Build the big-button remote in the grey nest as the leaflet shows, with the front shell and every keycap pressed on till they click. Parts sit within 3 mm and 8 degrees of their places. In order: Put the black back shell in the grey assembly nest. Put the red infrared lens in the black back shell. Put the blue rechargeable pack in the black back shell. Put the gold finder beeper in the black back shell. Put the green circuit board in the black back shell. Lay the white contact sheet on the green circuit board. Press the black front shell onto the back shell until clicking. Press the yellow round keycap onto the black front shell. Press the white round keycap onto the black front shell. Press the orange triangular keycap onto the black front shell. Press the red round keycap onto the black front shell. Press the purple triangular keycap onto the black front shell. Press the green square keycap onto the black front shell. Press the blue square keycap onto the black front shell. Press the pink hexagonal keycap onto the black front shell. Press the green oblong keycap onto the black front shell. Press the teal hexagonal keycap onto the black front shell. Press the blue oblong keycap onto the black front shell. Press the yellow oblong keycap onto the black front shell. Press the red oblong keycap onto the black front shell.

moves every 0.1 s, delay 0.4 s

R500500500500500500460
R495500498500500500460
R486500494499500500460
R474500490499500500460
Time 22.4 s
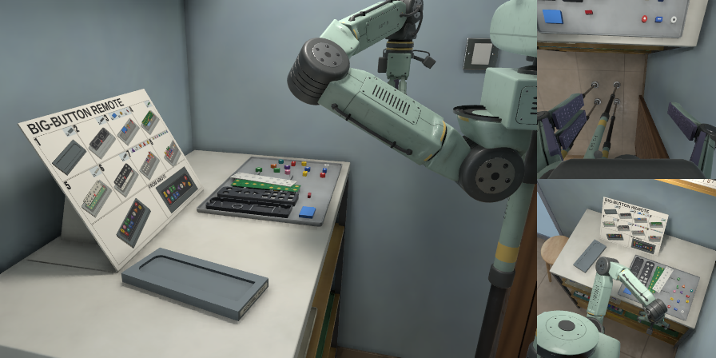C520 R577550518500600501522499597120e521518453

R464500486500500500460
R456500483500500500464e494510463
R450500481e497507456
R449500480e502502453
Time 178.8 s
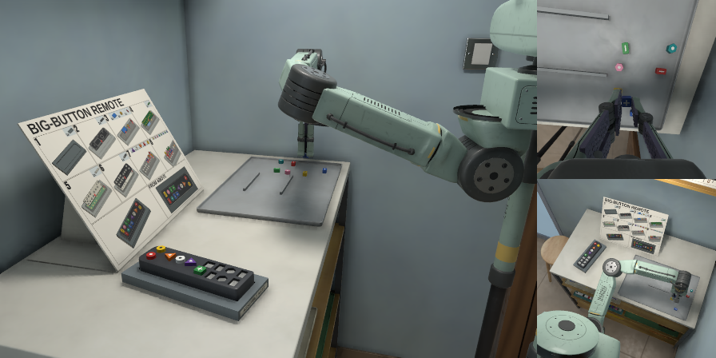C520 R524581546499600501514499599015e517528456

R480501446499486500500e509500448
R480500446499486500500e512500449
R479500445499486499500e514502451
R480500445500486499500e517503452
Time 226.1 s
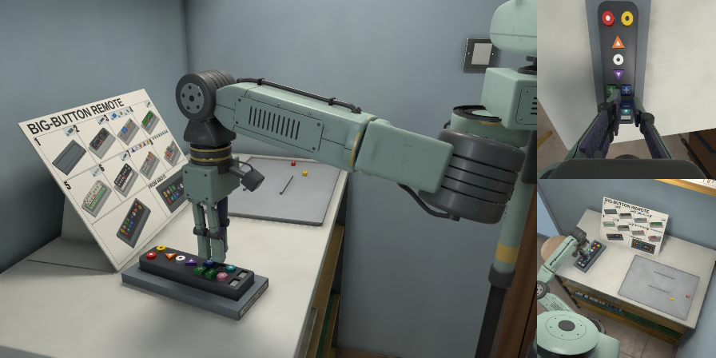C520 R477583404500600500544500590018e557539366

R500506500
R500507500
R500506500
hold
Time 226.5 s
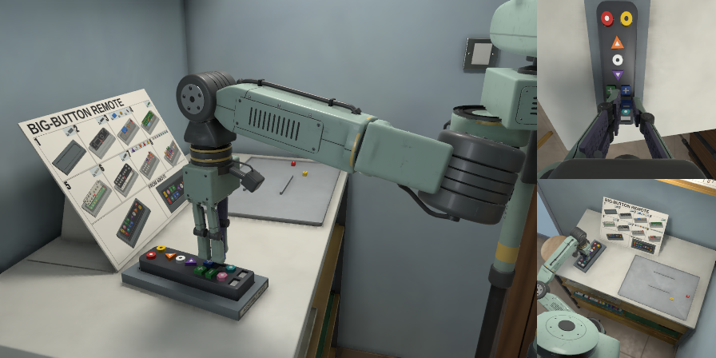C520 R477583404500600500544500590018e557539366

R500502500
R500502500
R500502500
R500501500
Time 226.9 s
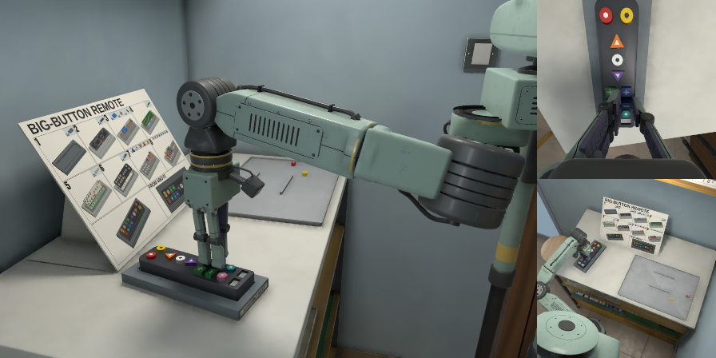C520 R477585404500600500544500590018e557540366

hold
hold
hold
R500500500500500500510
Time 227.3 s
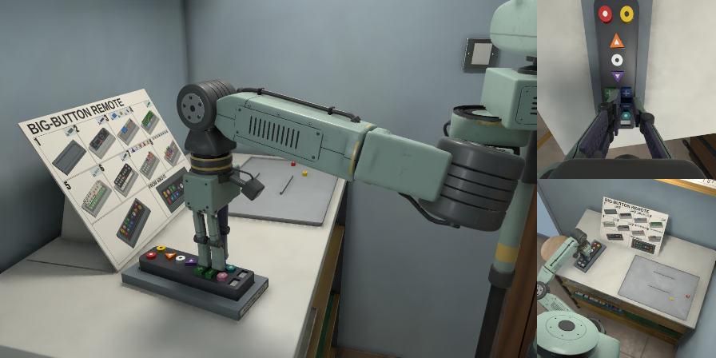C520 R477586404500600500544500590018e557541366

R500500500500500500505
hold
hold
hold
hold
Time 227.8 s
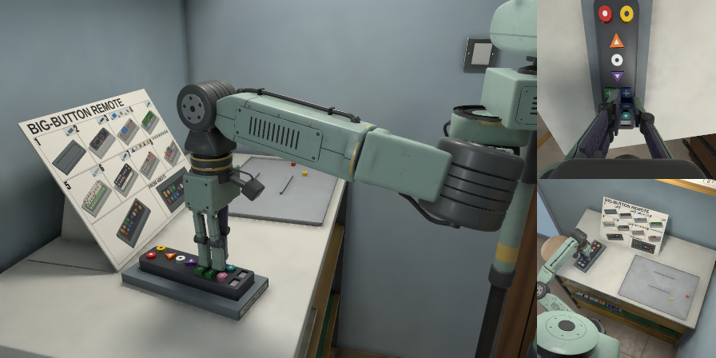C520 R477586404500600500544500590018e557541366

R500498500
R499496498
R499496491e502495500
R499498485
R499501488
R499504496
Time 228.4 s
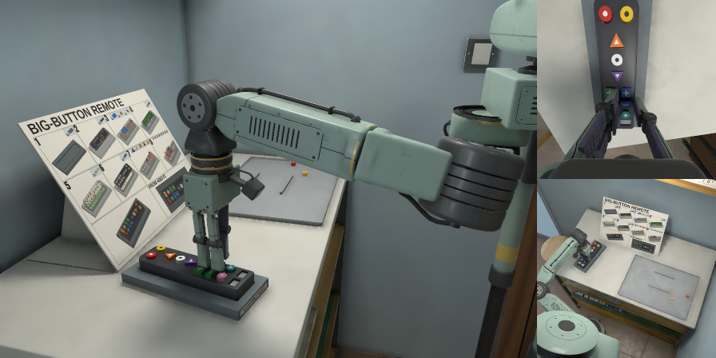C520 R477586404500600500544500590023e557541366

R500505500
R500505500
R500505500
R500506500
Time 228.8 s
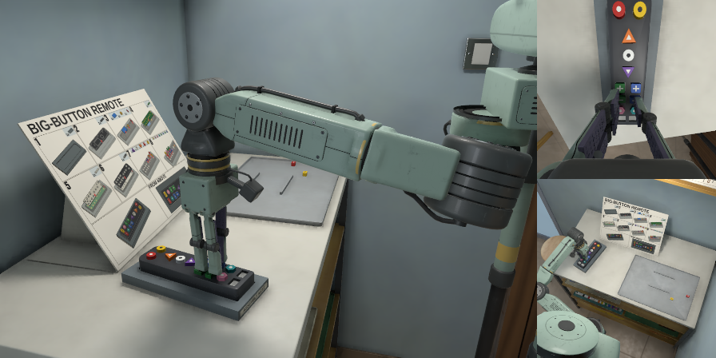C520 R477585399500600500544500590023e558540365

hold
R500506500
hold
hold
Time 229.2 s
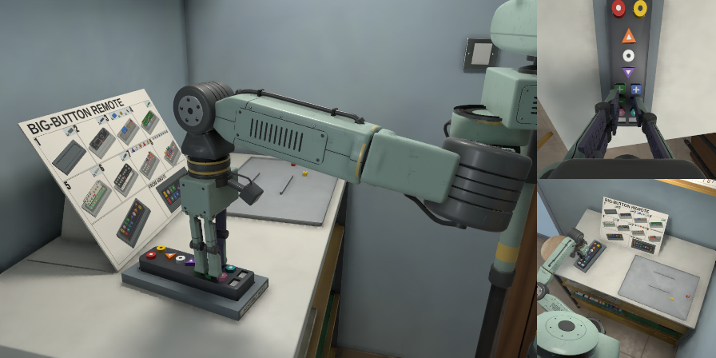C520 R476586400500600500544500590023e558541365

R500497500500500499504
R501488502
R505480513500499500500
R510478527e499485505
R514486541500498500500e496485507
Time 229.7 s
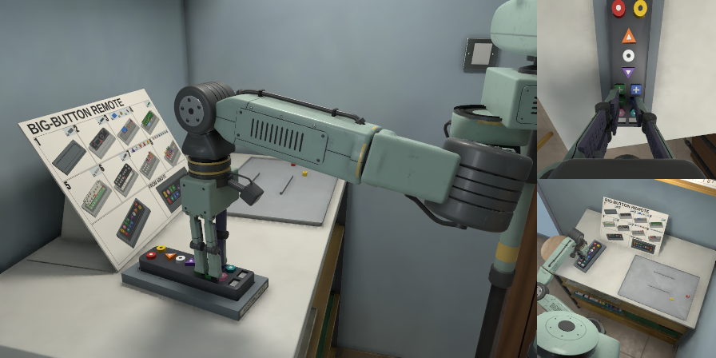C520 R476586400499600500544500590023e558541365

R516495549e492490508
R518499552500498500500e491493508
R519499553500498500500e488493510
R519500553501498500500e486492512
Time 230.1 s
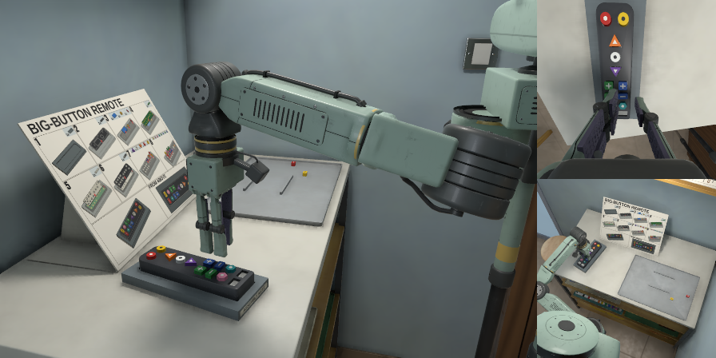C520 R479579407499600500543500590027e558537366

R518500553501498499500e484492514
R518500552500498499500e482491517
R518500552500498500500e480491520
R519500553501498500500e480490522
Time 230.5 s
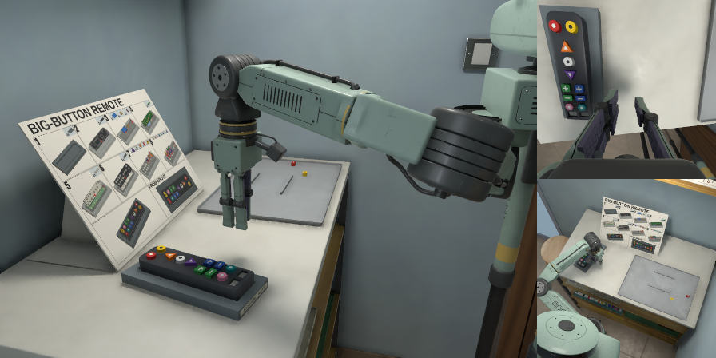C520 R486578428499600500540501592027e554533370

R519500553501498500500e479489525
R518500553501498500500e474498527
R518500552500498500500e470507528
R518500552501498500500e472504532
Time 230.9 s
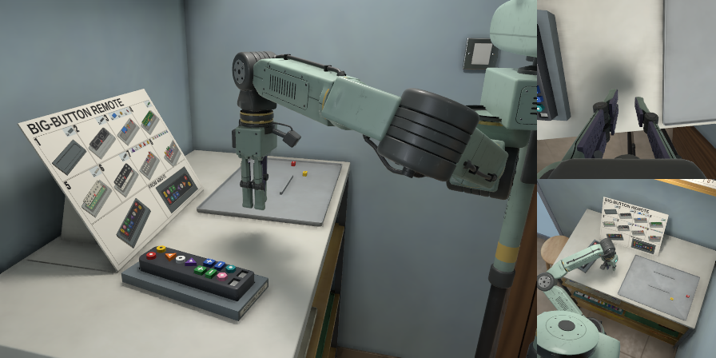C520 R494578450500600499537501593027e547529377

R518500552501498500500e476495536
R519500554500498500500e474499540
R518500553500498500500e473506542
R518500553501498500500
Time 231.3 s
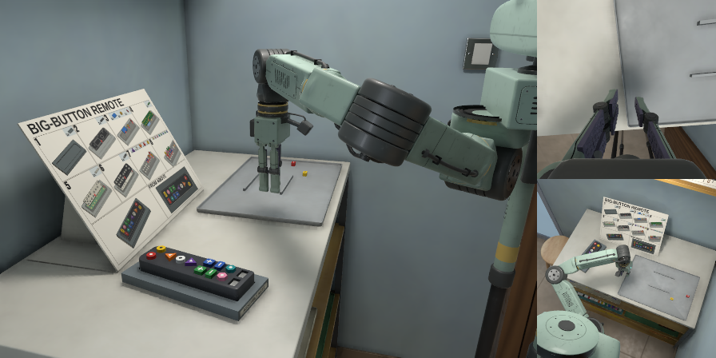C520 R501578472500600499535501594027e536528388

R518500552501498500500
R519500552501498500500
R519500553500498500500e485502550
R518500552500498500500e486507552
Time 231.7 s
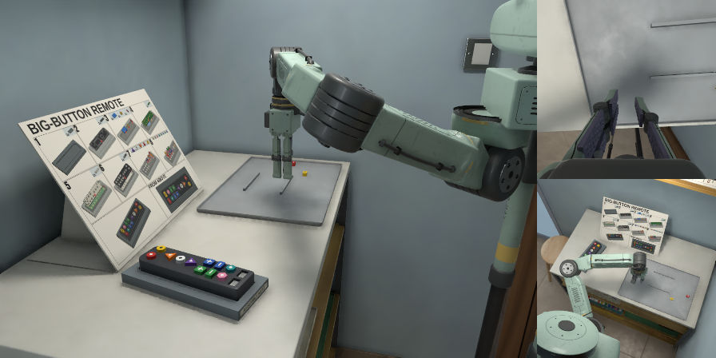C520 R509578494500600499532501595027e525528404

R518501552501498500500
R518503553501498500500
R518506551501498500500
R515515542501498501500e501503540
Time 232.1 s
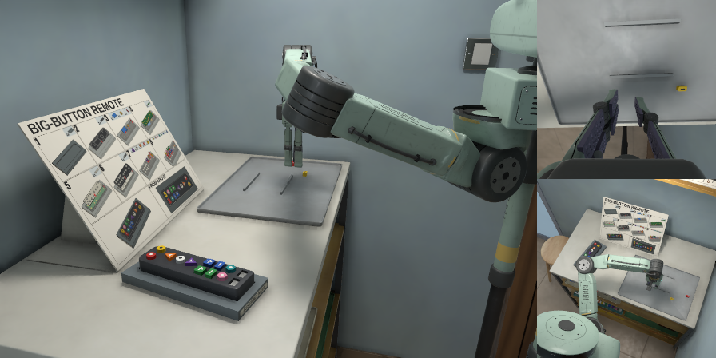C520 R515578513500600500529500596027e518527424

R511523531501498501500e501506529
R505525517e499508515
R502522507
R499512501
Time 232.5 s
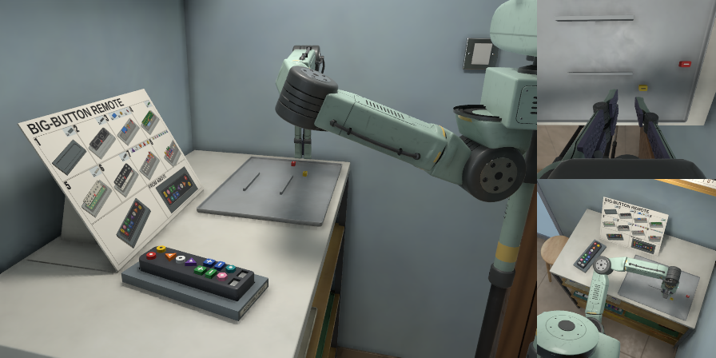C520 R524580537501600499526500597027e516529446

R500504499
hold
hold
R501505500
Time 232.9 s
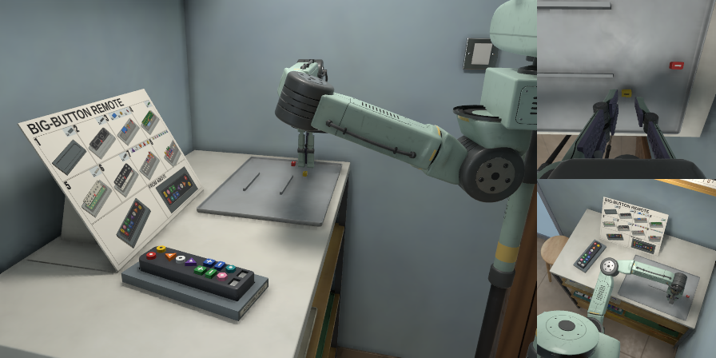C520 R526589544500600500525500597027e515532455

R502510500
R501512500
R500510500
R500507500
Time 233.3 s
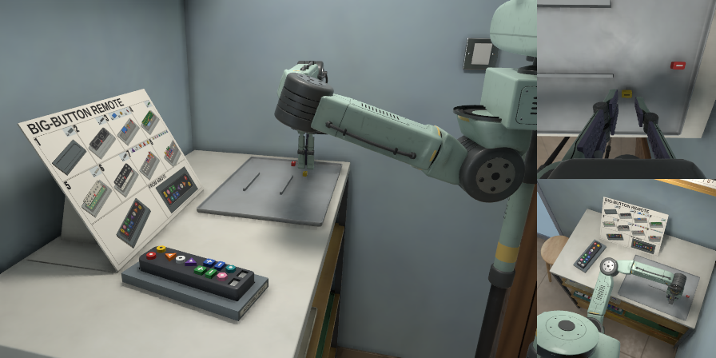C520 R526590543500600500525500597027e515533454

hold
R500501500
R500500500500500500484
hold
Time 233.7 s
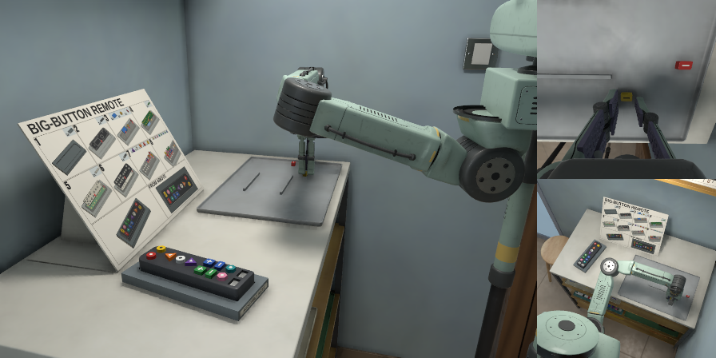C520 R526594543500600500525500597027e514535454

hold
hold
hold
hold
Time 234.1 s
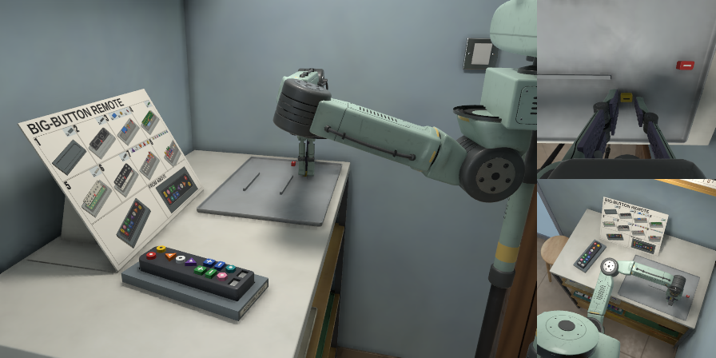C520 R526595543500600500525500597026e514535454

hold
hold
R500491499
R500481498
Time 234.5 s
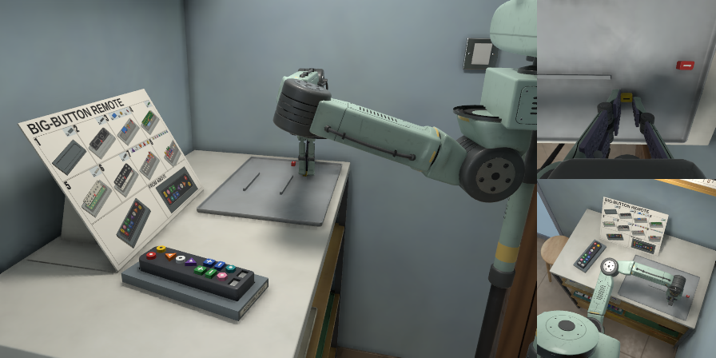C520 R526595543500600500525500597018e514535454

R498470490e504485490
R494466480500501500500e504483480
R490471465500502500500e502487466
R487479454e501493455
R486490447499502499500e502499449
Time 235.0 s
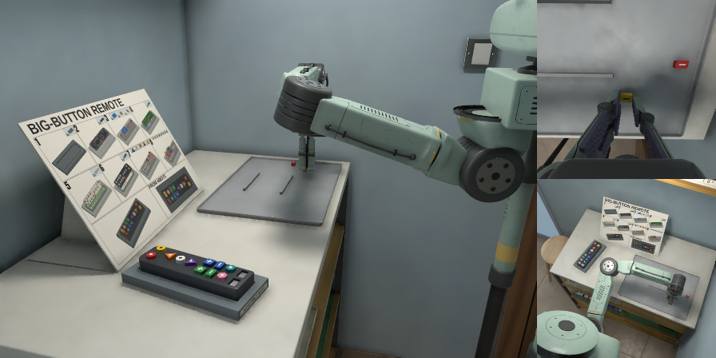C520 R526590543500600500525500597018e515534454

R485496445499502499500e504503447
R485499444499502499500e507505445
R485500444499502499500e510506447
R485501445499502499500
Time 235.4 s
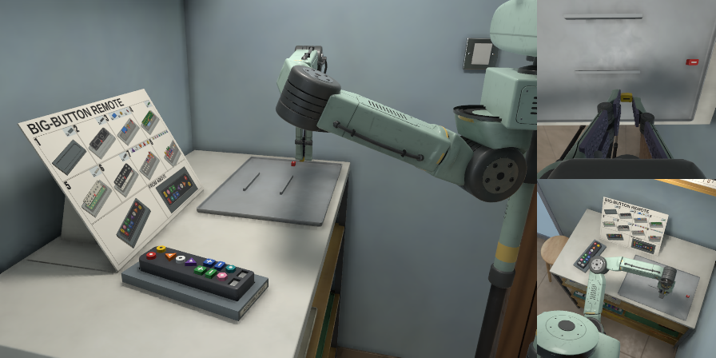C520 R523579530499600501527499596018e516528441

R485501445499502500500
R485501444499503500500
R485500445e521510454
R484500445500502500500e525508455
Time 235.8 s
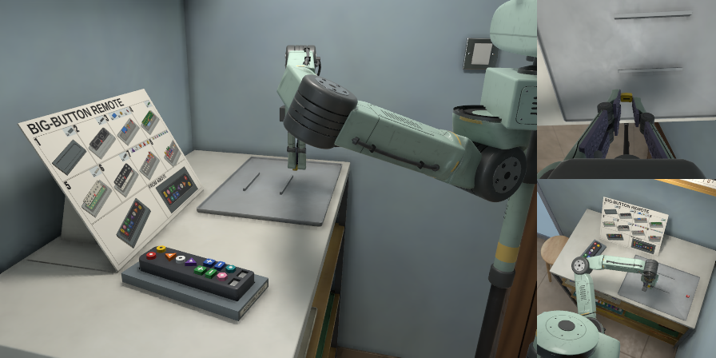C520 R516578505500600501530499595018e519530418

R485500445500502500500e532496457
R485500444499502499500e534496459
R485500445499502500500e531503465
R485501445500502500500e533502468
